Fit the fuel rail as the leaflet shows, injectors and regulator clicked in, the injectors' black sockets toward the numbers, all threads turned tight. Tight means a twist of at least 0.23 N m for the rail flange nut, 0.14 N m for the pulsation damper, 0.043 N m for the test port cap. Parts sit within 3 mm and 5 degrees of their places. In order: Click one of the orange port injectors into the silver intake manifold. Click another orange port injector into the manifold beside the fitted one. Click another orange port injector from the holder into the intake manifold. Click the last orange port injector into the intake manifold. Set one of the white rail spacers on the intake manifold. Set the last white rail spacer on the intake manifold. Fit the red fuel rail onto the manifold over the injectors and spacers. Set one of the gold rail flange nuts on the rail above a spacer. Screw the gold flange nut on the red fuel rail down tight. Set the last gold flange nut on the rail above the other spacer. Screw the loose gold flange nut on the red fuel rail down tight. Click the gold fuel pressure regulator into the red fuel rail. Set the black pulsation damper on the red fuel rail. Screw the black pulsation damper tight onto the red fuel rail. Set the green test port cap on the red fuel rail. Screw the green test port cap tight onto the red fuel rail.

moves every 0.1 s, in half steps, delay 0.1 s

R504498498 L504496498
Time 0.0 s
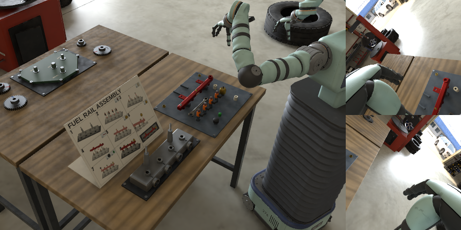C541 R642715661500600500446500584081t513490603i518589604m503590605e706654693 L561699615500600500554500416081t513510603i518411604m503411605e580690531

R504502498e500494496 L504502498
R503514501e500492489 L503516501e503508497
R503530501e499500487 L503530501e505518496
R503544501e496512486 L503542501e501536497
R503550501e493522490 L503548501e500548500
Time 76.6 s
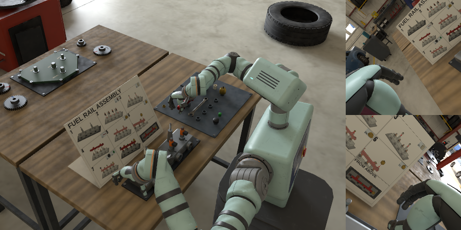C541 R513751553499600502430498571029t513518604i520560605m506561605e573716594 L477724423500600500588500452081t513510603i518411604m503411605e534716359

R552516591502528499500e567498539
R552516591500528500500e570502535
R552518591500530500500e573502532
R552518591500530500500e569502524
R552518589500530500500e573502523
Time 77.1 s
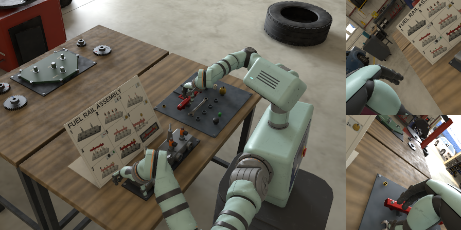C541 R527756578500600502452499588029t513518604i520560605m506561605e593715605 L477724423500600500588500452081t513510603i518411604m503411605e534716359

R552520589500530500500e568504516
R550520590502528499500
R549522588502528499500
R551522587500530500500
R551522587500530500500
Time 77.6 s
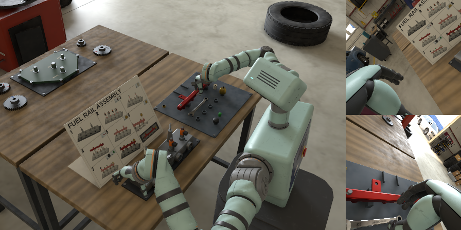C541 R541763602500600501478499598029t513518604i520560605m506561605e613716609 L477724423500600500588500452081t513510603i518411604m503411605e534716359

R551524587500528500500
R551526587500528500500
R551526587500528500500
R548528586500528500500
R546530580502528499500
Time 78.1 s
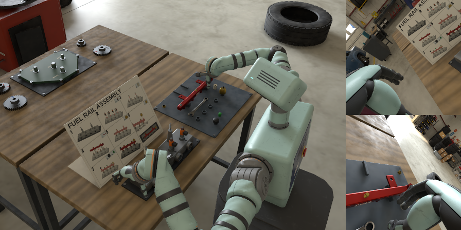C541 R554771627501600500505500600029t513518604i520560605m506561605e626714609 L478724423500600500588500452081t513510603i518411604m503411605e534716359

R543530575503526501500
R535530561501522502500
R529528546500518500500
R521524534502514499500
R515522524503510501500
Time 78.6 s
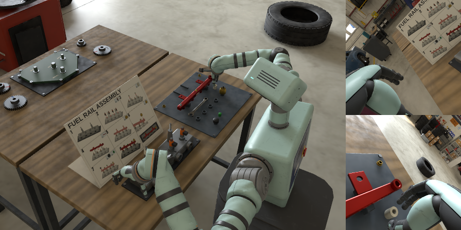C541 R564780644501600500527500596029t513518604i520560605m506561605e629717609 L478724423500600500588500452081t513510603i518411604m503411605e534716359

R510522513501508502500
R506522504500506500500
R503518501
R502514499
R502510499
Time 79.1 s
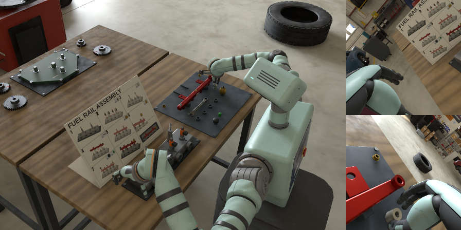C541 R565786647501600500532500595029t513518604i520560605m506561605e628720609 L478724423500600500588500452081t513510603i518411604m503411605e534716359

R501508497
hold
hold
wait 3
R499498498
hold
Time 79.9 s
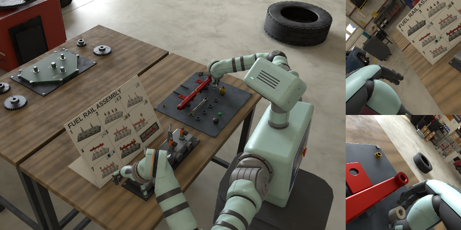C541 R565788647501600500532500595029t513518604i520560605m506561605e628721609 L478724423500600500588500452081t513510603i518411604m503411605e534716359

hold
Rt500501500
R504498498t500505500i500496500m500495500
hold
R504496498t500505500i500496500m500495500
Rt500504500i500496500m500495500
Rt500503500i500496500m500495500
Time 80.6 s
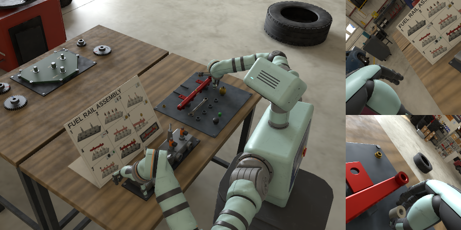C541 R565788647501600500532500595021t513523604i520557605m505556605e628721609 L478724423500600500588500452081t513510603i518411604m503411605e534716359

R501498497t499503500i500496500m500495500
Rt499499500i500496500m500499500
R502498499i499495500
Rt500505499i499499500m500497499
Rt501511497i499499499m500495498
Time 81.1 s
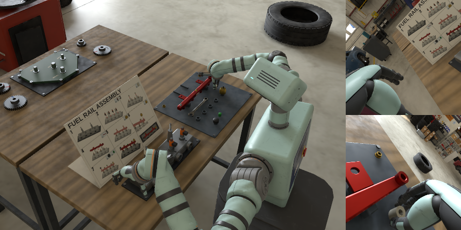C541 R565788646501600500532500595016t512523605i520551605m506552606e628721609 L478724423500600500588500452081t513510603i518411604m503411605e534716359

Rt501508498i500500499m500497499
Rt501508498i500498499m500497499
Rt501508498i499497499m499496498
Ri499496499m499495498
Rt501509498
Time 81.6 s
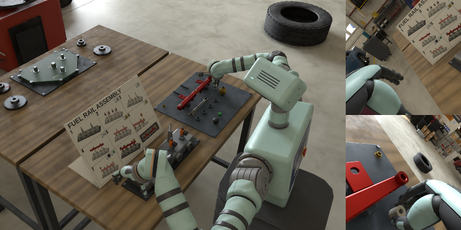C541 R565788646501600500532500595013t513526604i520552605m506552605e628721609 L478724423500600500588500452081t513510603i518411604m503411605e534716359

hold
hold
R502486499
R501474497t500509497m500495498
R497462488500496500500t500510497i499495499
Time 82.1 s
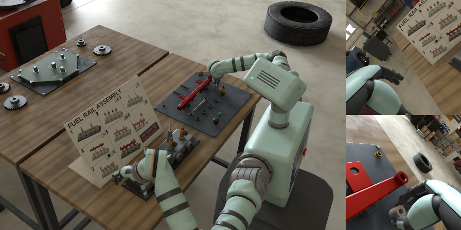C541 R565787646501600500532500595013t513526604i520552605m505551605e628721609 L477724423500600500588500452081t513510603i518411604m503411605e534716359

R490454476500490500500
R478452455500484500500
R468454436500480500500m500494498
R459458422500478500500t501511497
R455460413500476500500i499494498
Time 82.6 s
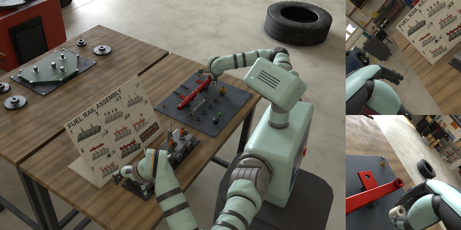C541 R560776637500600501521499598013t513526604i520552605m505551605e629716609 L478724423500600500588500452081t513510603i518411604m503411605e534716359

R456462410497474499500
R456464410497474499500
R454464409498474501500
R454466409498474501500
R454468409500474500500
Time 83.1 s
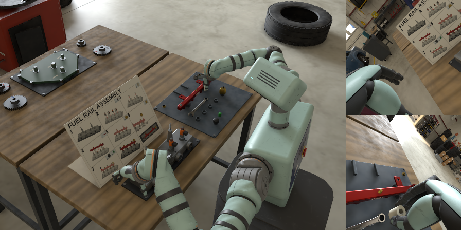C541 R548766612500600501497499600013t513526604i520552605m505551605e620715609 L477724423500600500588500452081t513510603i518411604m503411605e534716359

R454468409500474500500
R454468409497474499500
R456468408497476499500
R456468408498476501500
R454470409498474501500
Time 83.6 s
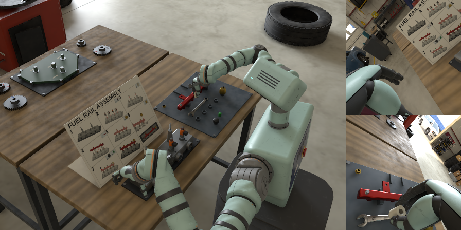C541 R534758587501600501472499596013t513526604i520552605m505551605e602713607 L477724423500600500588500452081t513510603i518411604m503411605e534716359

R454470409500474500500e426470471
R456470408498474501500e427460462
R456472408498474501500
R456474408498474501500t500511496i500495498
R454474409498474501500
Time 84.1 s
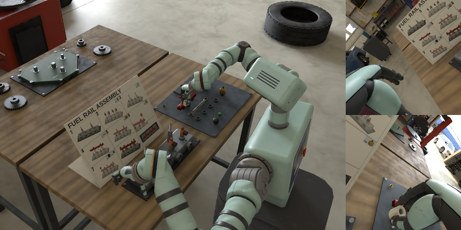C541 R521750561501600501450500586013t513526604i520552605m505551605e581704598 L477724423500600500588500452081t513510603i518411604m503411605e534716359

R456478410498474501500e434502448
R460482417499476503500e441510449
R464488428499480503500e452510455
R473498444498484501500e462518462
R482508460498488501500e474524474
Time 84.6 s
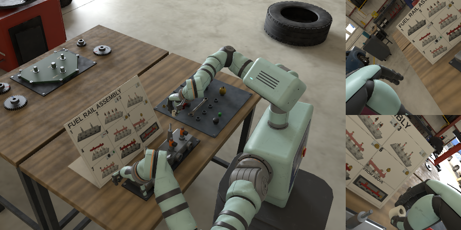C541 R509745538501600501431500573012t512526604i521552605m505551605e564703584 L477724423500600500588500452081t513510603i518411604m503411605e534716359

R493512479499492503500e485524487
R500512496
R503508501
R503502501500500500500
R503498501
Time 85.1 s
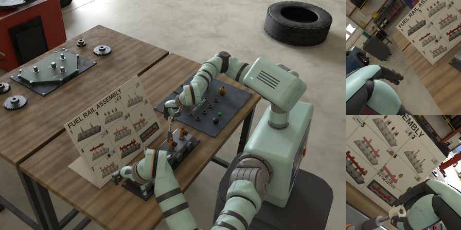C541 R506749532500600501427500568012t512526604i521552605m505551605e560708581 L477724423500600500588500452081t513510603i518411604m503411605e534716359

hold
hold
hold
R505496502
R506496504
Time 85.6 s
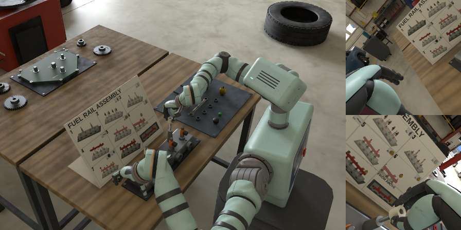C541 R506749532500600501427500568012t512526604i521552605m505551605e560708581 L477724423500600500588500452081t513510603i518411604m503411605e534716359

hold
hold
Rt501511497m500493497
hold
R502500499502500499500
R501504497506500499500
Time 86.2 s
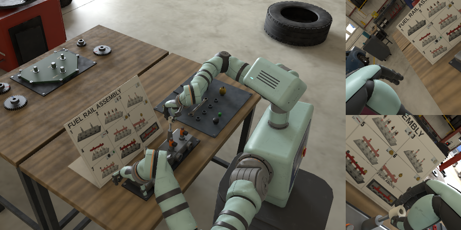C541 R506749532500600501427500568012t512526604i521551605m505551605e561708581 L477724423500600500588500452081t513510603i518411604m503411605e534716359

R501508497509500500500
R502512499
R503516501
R505520502
R505522502
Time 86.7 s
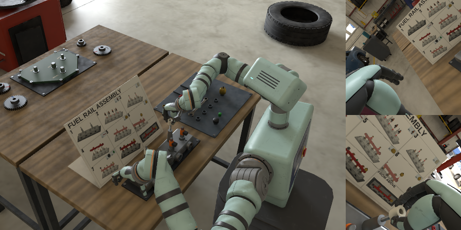C541 R506752532501600505427497568013t512526604i521551605m505551605e559708579 L477724423500600500588500452081t513510603i518411604m503411605e534716359

R503522501
R502522499
R502520499e497526499
R504516500e497524499
R503512501
